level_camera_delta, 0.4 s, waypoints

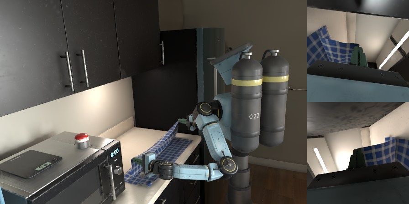R 161 617 1714, -78 4 62, 7 100 2, 2. L -135 621 1158, -74 4 67, 6 -99 12, 2. Camera 1678, -2 26 97, 100 7 0

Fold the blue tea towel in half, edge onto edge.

R550560480485494487498 L550560490490503479498
